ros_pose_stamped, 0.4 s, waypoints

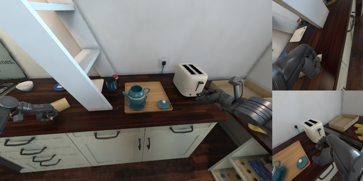R 457 -372 204, 62 48 -62, 61 -79 0, 32, tips 15 23 124, 21 71 126, 4 70 125, -13 71 121, -28 73 109. L 514 494 16, 0 0 -100, -72 70 0, 0, tips 18 -34 104, 19 -54 105, 6 -43 67, -10 -40 60, -21 -40 55. Base. Head -4 38. Camera 79 -6 561, 78 -6 -62, -7 -100 0
right_pose: {position: {x: 0.4569, y: -0.3720, z: 0.2039}, orientation: {x: -0.851, y: -0.291, z: -0.414, w: 0.142}}
right_gripper: {position: 0.0325}
right_thumb: {thumb_x: 0.0151, thumb_y: 0.0230, thumb_z: 0.1243}
right_index: {index_x: 0.0211, index_y: 0.0706, index_z: 0.1256}
right_middle: {middle_x: 0.0040, middle_y: 0.0703, middle_z: 0.1253}
right_ring: {ring_x: -0.0128, ring_y: 0.0710, ring_z: 0.1212}
right_little: {little_x: -0.0275, little_y: 0.0728, little_z: 0.1090}
left_pose: {position: {x: 0.5138, y: 0.4938, z: 0.0161}, orientation: {x: 0.390, y: -0.921, z: -0.002, w: 0.001}}
left_gripper: {position: 0.0000}
left_thumb: {thumb_x: 0.0181, thumb_y: -0.0339, thumb_z: 0.1045}
left_index: {index_x: 0.0194, index_y: -0.0536, index_z: 0.1055}
left_middle: {middle_x: 0.0065, middle_y: -0.0435, middle_z: 0.0673}
left_ring: {ring_x: -0.0095, ring_y: -0.0401, ring_z: 0.0603}
left_little: {little_x: -0.0211, little_y: -0.0398, little_z: 0.0546}
base: {forward: 0.0000, left: 0.0000, turn_left: 0.000}
head: {pan: -0.070, tilt: 0.664}

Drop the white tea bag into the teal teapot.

right_pose: {position: {x: 0.4560, y: -0.3720, z: 0.2042}, orientation: {x: -0.851, y: -0.291, z: -0.414, w: 0.143}}
right_gripper: {position: 0.0328}
right_thumb: {thumb_x: 0.0147, thumb_y: 0.0235, thumb_z: 0.1243}
right_index: {index_x: 0.0210, index_y: 0.0712, index_z: 0.1252}
right_middle: {middle_x: 0.0040, middle_y: 0.0703, middle_z: 0.1252}
right_ring: {ring_x: -0.0127, ring_y: 0.0716, ring_z: 0.1218}
right_little: {little_x: -0.0276, little_y: 0.0732, little_z: 0.1088}
left_pose: {position: {x: 0.4921, y: 0.5169, z: 0.0910}, orientation: {x: 0.396, y: -0.918, z: 0.002, w: 0.001}}
left_thumb: {thumb_x: 0.0181, thumb_y: -0.0345, thumb_z: 0.1060}
left_index: {index_x: 0.0192, index_y: -0.0516, index_z: 0.1071}
left_middle: {middle_x: 0.0065, middle_y: -0.0445, middle_z: 0.0664}
left_ring: {ring_x: -0.0096, ring_y: -0.0403, ring_z: 0.0586}
left_little: {little_x: -0.0209, little_y: -0.0401, little_z: 0.0536}
base: {forward: -0.0003, left: -0.0003, turn_left: 0.000}
